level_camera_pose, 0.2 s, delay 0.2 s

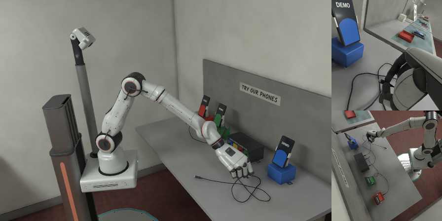R 318 842 1125, 28 96 9, 58 -9 -81, 0, tips 25 54 154, 26 78 156, 9 64 89, -15 61 79, -31 60 72. Base. Camera 1697, -3 38 92, 100 7 0
R579710531528596509558491419000t500500500i500500500m500500500r500500500l500500500 B500500500

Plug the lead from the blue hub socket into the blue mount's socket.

R594714527531595510533500406000t502518490i504482489r500500499l501500500
